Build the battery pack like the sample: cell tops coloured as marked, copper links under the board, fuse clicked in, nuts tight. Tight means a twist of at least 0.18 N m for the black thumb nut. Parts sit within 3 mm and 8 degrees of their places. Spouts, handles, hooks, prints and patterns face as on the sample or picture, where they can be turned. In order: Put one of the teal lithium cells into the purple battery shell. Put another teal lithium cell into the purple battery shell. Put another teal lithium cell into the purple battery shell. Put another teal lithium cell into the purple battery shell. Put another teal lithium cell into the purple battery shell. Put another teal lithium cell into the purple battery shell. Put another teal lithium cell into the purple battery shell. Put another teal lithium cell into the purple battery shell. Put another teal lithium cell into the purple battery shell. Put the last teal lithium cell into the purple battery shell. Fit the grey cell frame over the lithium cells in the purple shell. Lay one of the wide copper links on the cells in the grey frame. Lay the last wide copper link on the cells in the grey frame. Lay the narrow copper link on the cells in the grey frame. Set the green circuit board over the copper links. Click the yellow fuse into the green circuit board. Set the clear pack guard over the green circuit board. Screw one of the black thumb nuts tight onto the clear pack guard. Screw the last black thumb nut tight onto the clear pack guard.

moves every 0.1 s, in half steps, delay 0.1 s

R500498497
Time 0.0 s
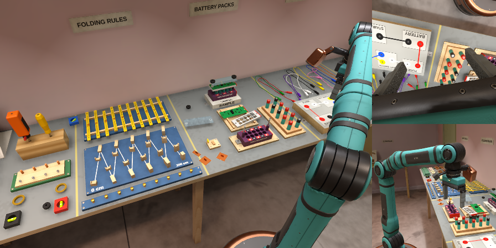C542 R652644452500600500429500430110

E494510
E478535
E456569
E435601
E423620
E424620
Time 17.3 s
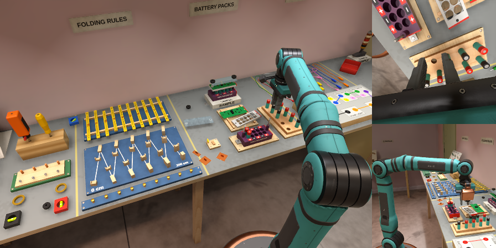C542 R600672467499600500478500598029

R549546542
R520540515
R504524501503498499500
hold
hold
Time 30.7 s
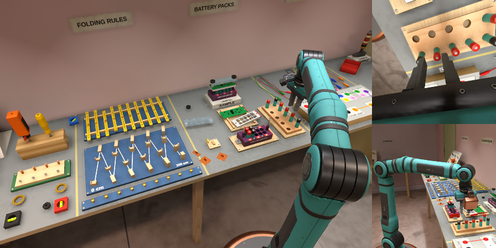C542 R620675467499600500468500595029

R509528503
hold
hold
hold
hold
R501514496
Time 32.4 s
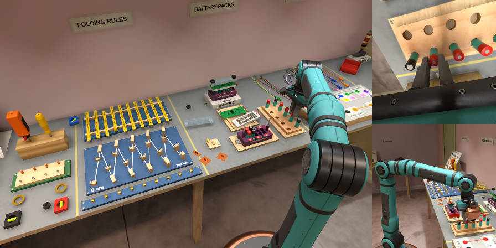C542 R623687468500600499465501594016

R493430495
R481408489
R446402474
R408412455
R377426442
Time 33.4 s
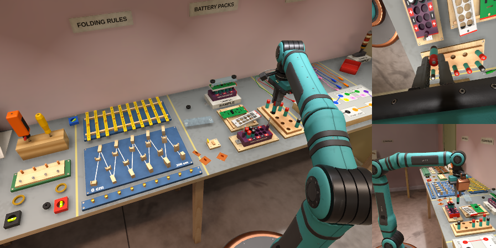C542 R590659453501600500465501594016

R400532452
R432556466
R464578482
R485582490
R495574496
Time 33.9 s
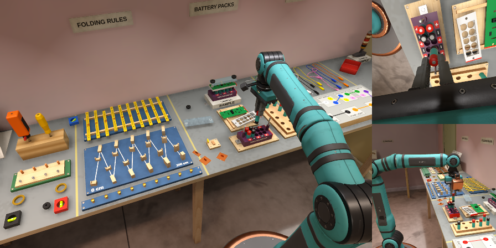C542 R573667445500600499465501594016

R501560498
R501536498
hold
hold
hold
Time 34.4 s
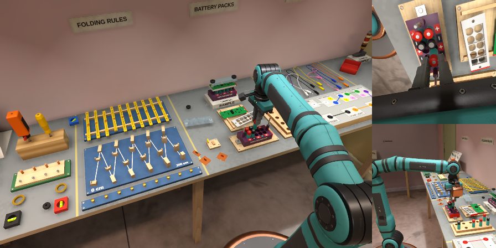C542 R573678445500600499465501594016

R501502498
R501508498
R501518498
R501526498
R501534498
R501538498
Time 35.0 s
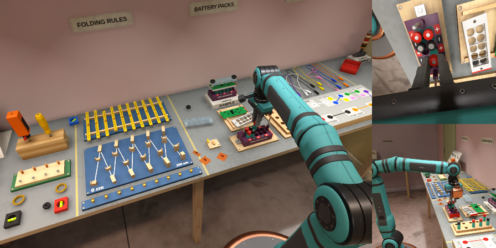C542 R573680445500600499465501594016

R501528498
R501514498
hold
hold
R501498498502500501510
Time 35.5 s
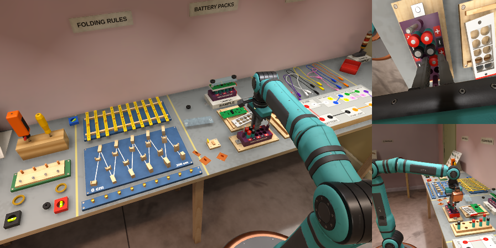C542 R573686445500600499465501594016

R501498498502500501506
hold
hold
R501496496
R501484496
R501466498
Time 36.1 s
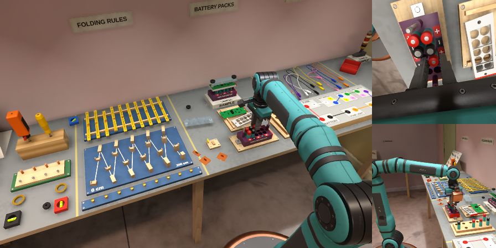C542 R573686445500600500465500594022

R504440501500502500500
R512422507500506500500
R540426523500518500500
R569444544500532500507
R599470565500546500500
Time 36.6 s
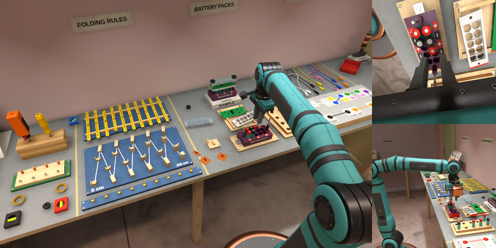C542 R575675447500600500468500595022

R613488577501556498500
R622500582500560498500
R625506583500562498500
R626508582500564500500
R623510581502562498500
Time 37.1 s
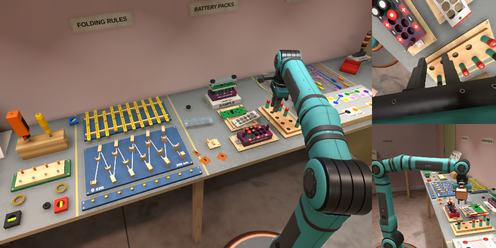C542 R598671462500600500506500600029

R610520572502552498500
R591530557501538498500
R556538536500522500500
R528538517
R508526503502504499500
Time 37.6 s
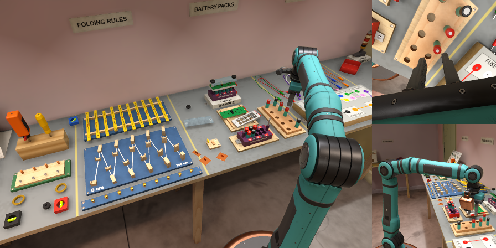C542 R620677477500600500540500592029

hold
hold
hold
hold
R499514498
R499530498
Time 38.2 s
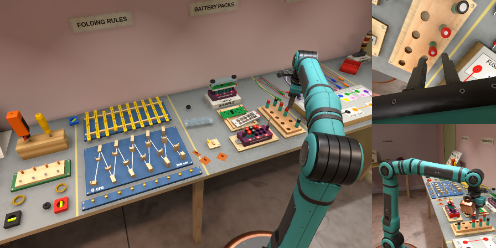C542 R621680478500600501542499591029

R499538498498500501500
R498532496
hold
R500506496500500500480
R501500497
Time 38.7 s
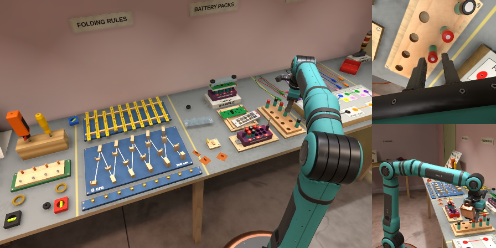C542 R620687478500600500542500591029

hold
hold
R499496498
R499480498
R498460496
R494428492
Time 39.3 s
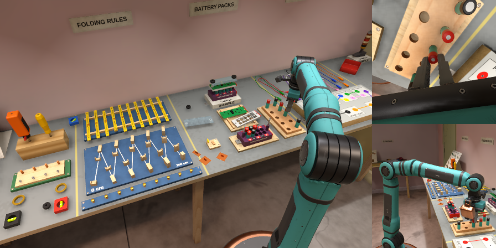C542 R620686478500600500542500591016

R483406482
R453402455
R421414428
R395426405
R384434397
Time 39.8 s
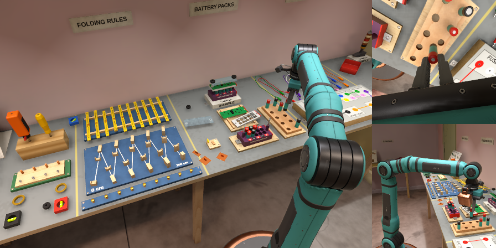C542 R614670472500600500542500591016

R383440398
R383448398
R386470400
R391496402
R410530418
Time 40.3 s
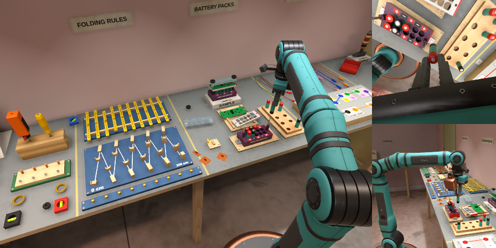C542 R590658451501600500542500591016

R432554439
R460574466
R482582484
R495576494
R499562498
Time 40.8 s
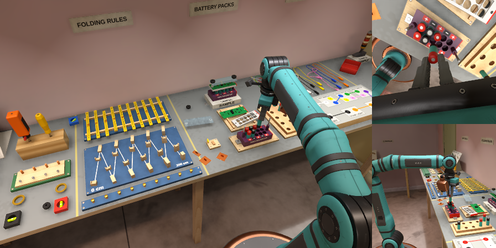C542 R576669440500600500542500591016

R501538497
hold
hold
hold
R499502498501500497500
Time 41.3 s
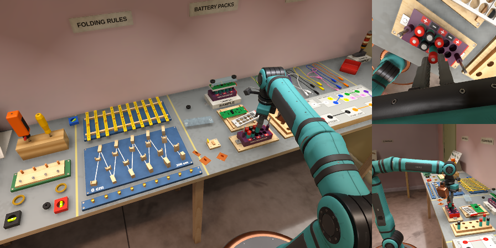C542 R576678440500600500542500591016

R499508498
R499518498
R501524497502500499500
R501532497
R501536497
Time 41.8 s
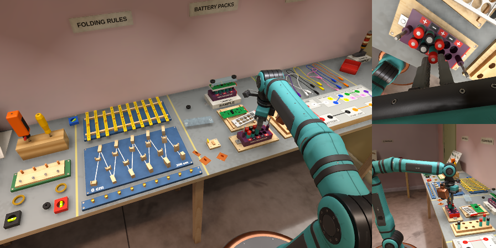C542 R576681440501600500542499591016

R501528497
hold
hold
hold
R501498497500500500510
R501498497500500500506
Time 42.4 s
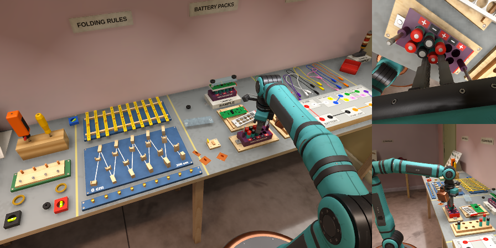C542 R576686440501600501542499591016

hold
hold
R500496500
R500482500
R502466499
R501438497
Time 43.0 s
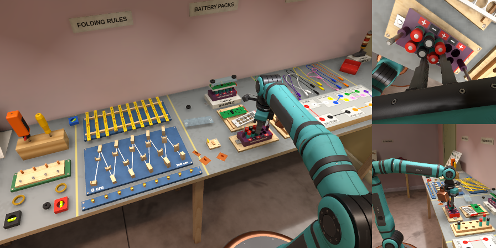C542 R576685440501600500542499591022

R506418499500498500500
R527422507500490500500
R557442518500478500507
R594474531500460500500
R621494540500446500500
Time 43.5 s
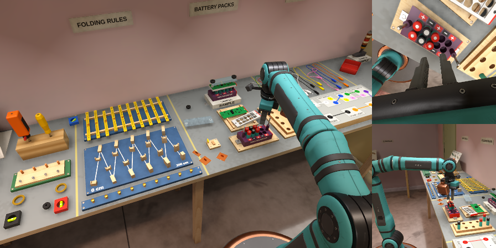C542 R580672441501600501537499593027

R637504545500436500500
R643508547500432500500
R645508550500432500500
R640510548500434500500
R626518541500442500500
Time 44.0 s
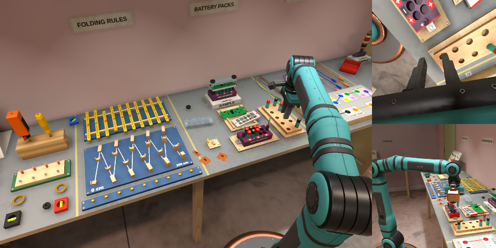C542 R607672451500600500494500600029

R604530532500456498500
R568538519500474498500
R533538508501488498500
R510528501
hold
